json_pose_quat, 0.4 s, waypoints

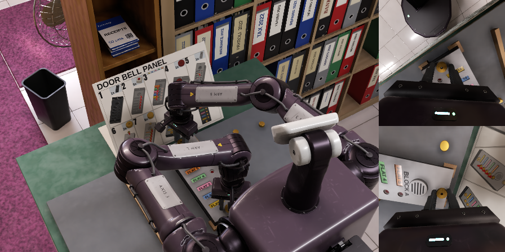R 623 -52 64, 0 0 -100, 97 25 0, 26. L 326 -42 62, 0 0 -100, 65 76 0, 35. Base. Camera -305 503 1441, 54 -34 -77, -54 -84 0
{"right": {"position": [0.623, -0.052, 0.064], "rotation": [0.000, -0.611, -0.792, 0.000], "gripper": 0.026}, "left": {"position": [0.326, -0.042, 0.062], "rotation": [0.000, 0.345, 0.939, 0.001], "gripper": 0.035}, "base": [0.000, 0.000, 0.000]}

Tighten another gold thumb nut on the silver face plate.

{"right": {"position": [0.624, -0.051, 0.064], "rotation": [0.000, -0.623, -0.782, 0.000], "gripper": 0.000}, "left": {"rotation": [0.000, 0.359, 0.933, 0.000], "gripper": 0.000}}
